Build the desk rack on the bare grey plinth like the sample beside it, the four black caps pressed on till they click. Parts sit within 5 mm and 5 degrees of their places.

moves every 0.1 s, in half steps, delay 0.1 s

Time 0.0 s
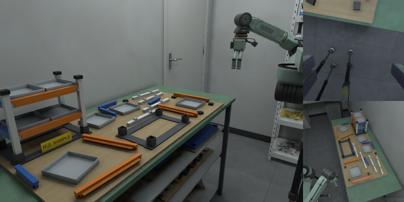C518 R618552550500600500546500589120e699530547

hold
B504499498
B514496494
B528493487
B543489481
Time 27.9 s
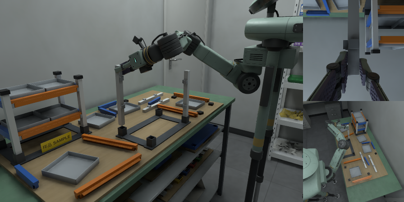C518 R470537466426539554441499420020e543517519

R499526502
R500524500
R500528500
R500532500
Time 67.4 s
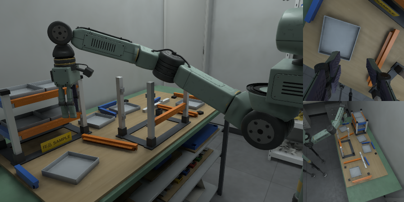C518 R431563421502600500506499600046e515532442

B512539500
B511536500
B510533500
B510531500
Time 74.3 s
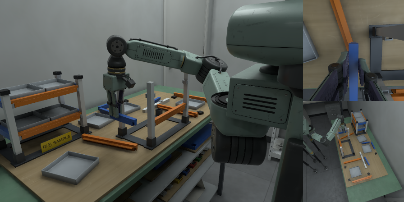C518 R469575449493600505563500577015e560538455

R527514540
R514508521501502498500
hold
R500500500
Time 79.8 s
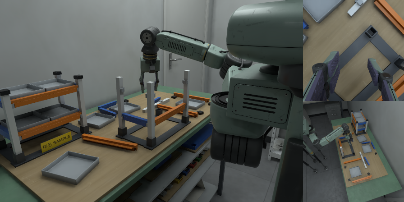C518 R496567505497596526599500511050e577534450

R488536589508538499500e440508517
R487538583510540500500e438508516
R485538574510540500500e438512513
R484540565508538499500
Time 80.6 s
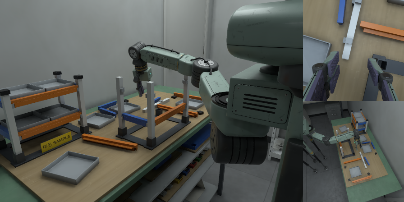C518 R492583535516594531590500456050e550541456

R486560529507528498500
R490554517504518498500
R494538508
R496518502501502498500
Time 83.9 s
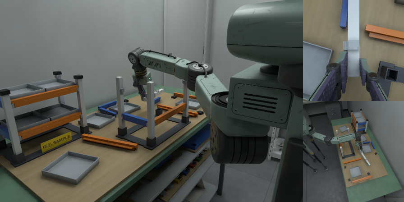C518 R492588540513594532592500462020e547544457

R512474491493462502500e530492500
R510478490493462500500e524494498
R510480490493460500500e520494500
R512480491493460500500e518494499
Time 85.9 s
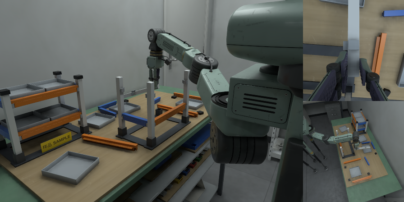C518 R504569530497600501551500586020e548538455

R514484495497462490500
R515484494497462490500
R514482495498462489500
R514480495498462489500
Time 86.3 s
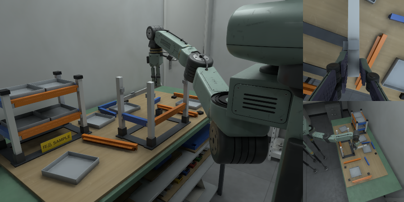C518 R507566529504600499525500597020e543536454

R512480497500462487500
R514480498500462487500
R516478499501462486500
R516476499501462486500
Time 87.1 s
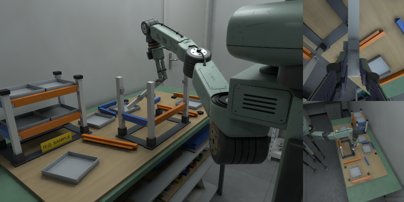C518 R513557528524597507471500596020e542530451

R514466508510468480500e522478491
R510460507512470477500e518476489
R510458507515472476500e521474488
R504456508516476475500e515474486
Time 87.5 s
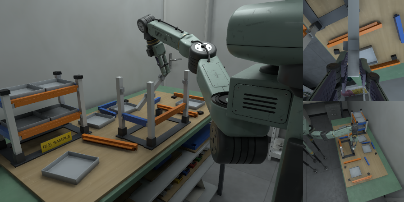C518 R516550529535591521450500586020e546525450

R501456508520478473500e515474486
R496458502522482471500e512472484
R491462498523484472500
R484464491523484472500
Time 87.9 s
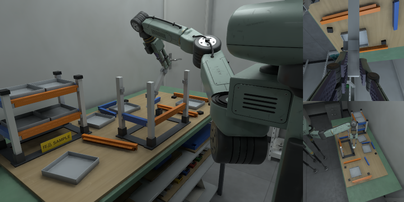C518 R516541531547579539437500577020e549520447

R479470484525484474500e518482489
R477476478525484474500e522492494
R472482474525484476500e521498498
R470494473524484478500e518500499
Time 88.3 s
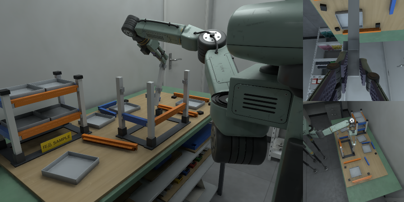C518 R512535528556560558428500569020e553516445

R472506474522484481500e517502500
R480520480515488486500e516516509
R488526486509494492500e510528517
R495522494e505524514
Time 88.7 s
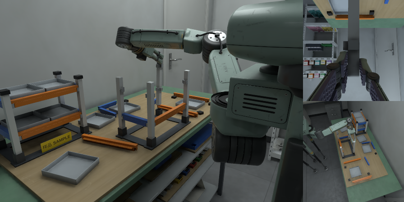C518 R507535523555542572421500561020e557517445

hold
hold
hold
R500510497502500501500
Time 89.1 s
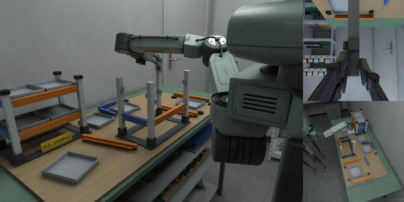C518 R506538522556540573420500560020e557520447

R498520496503500500500
R500524497
R500522500
R500526500
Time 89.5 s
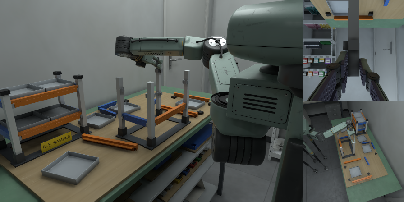C518 R506542521555539574420500560020e558522448

R500532500
R500534500
R500532500
R500518500
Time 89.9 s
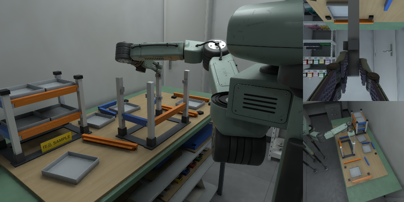C518 R506548521556539574420500560020e558525449

hold
hold
hold
hold
R500500500500500500522
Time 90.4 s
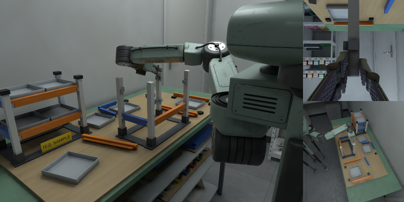C518 R506550521556539573420500560020e558525450

hold
hold
hold
hold
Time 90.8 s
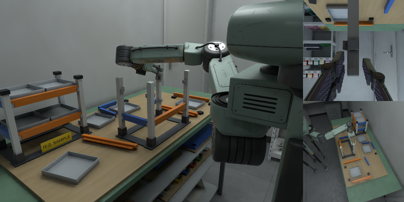C518 R506550521556539573420500560037e558525450

hold
R500498497
R491492486
R480486473
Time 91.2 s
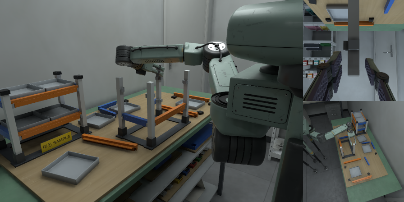C518 R506550521556539573420500560042e558525450

R471478466
R466474465499500502515e474480491
R457476470492500507500e466478489
R451482476484502511500e456482492
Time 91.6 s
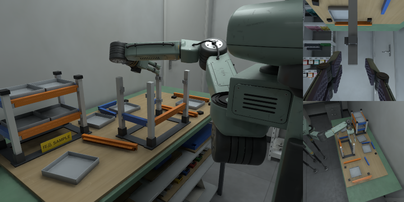C518 R500545514555540573420500560043e555523449

R447498488478504516500e448498499
R444510495474506521500e446508502
R449524502473506522500e448518506
R452528504473506522500
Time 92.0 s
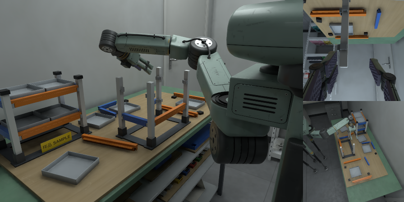C518 R487546512550560562423500563057e542523448

R465534506476508519500
R472534507478508519500
R482530507485508514500
R491520506490506510500
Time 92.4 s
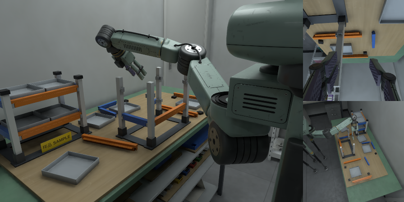C518 R482552513545574550426500567057e536527449

hold
hold
R500500500502500501500
hold
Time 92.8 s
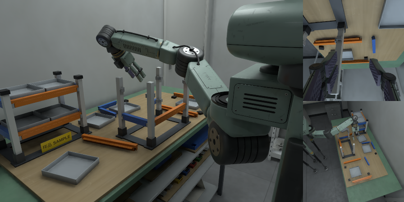C518 R481554514544577546428500569057e534529450

hold
hold
B501498500
B502493500
B504487500
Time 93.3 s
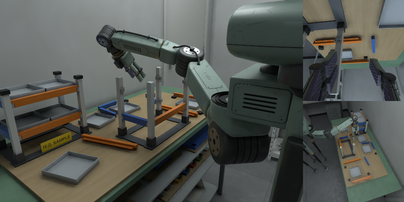C518 R481554514544577547428500569057e534529450

B506482500
B508477500
B510472500
B511468500
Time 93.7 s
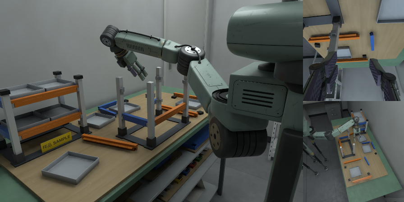C518 R484554522544577547428500569057e537529457

B512464500
B512462501
B513459501
B515457501
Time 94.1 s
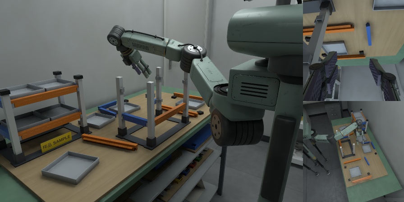C518 R489554537544577547427500569057e541529471

B515455500
B515454500
B515455500
B515455500
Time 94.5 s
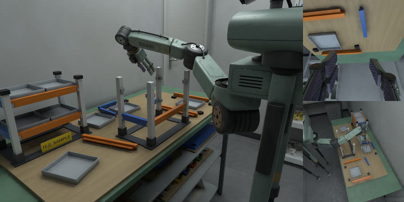C518 R495554555544577547427500569057e547529489

B515457500
B514459500
B513461500
B512464500
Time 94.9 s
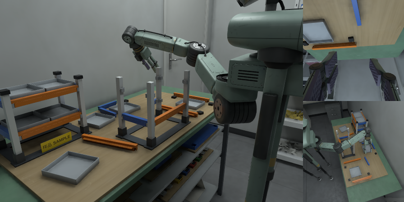C518 R500554573544577547427500569057e553529507

B511468501
B509472501
B507476500
B506482500
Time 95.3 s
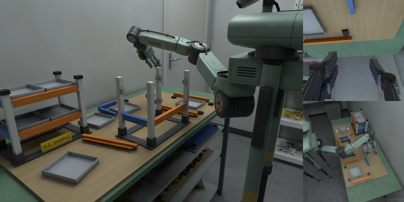C518 R504554586544577547427500569057e557529521

B505487500
B503492500
hold
hold
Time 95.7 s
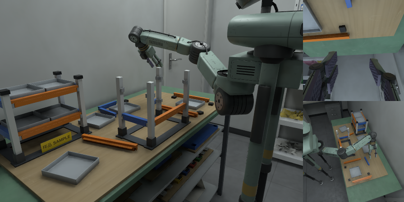C518 R506554591544577547427500569057e559529527

hold
hold
hold
R500510503496504505500
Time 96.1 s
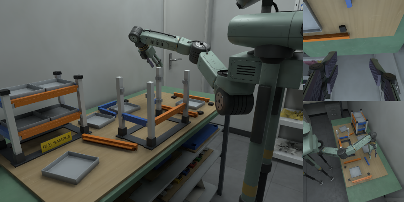C518 R506554591544577547427500569057e559529527

R499522504491510508500
R503536510486518515500
R509544514485524516500e488520506
R517546518484528518500
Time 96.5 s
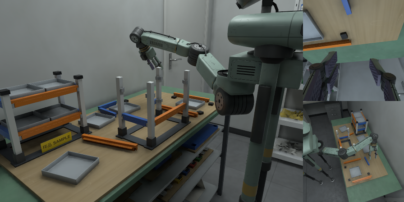C518 R506559592541583537434499575057e558532528

R523542520487530518500
R527538518490532517500
R531536518491534516500
R533534520494536515500
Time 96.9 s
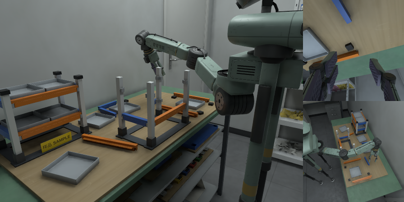C518 R512568596536591519455500589057e557538530

R534532521494536515500
R534530521496536515500
R534528521496536515500
R534526521498534513500
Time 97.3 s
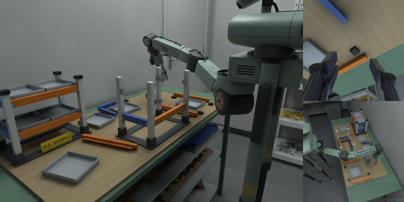C518 R518574600531595508476500597057e558541531

R534526521499534514500
R536526522499536514500
R539526522499538514500
R536526522500536513500e528508503
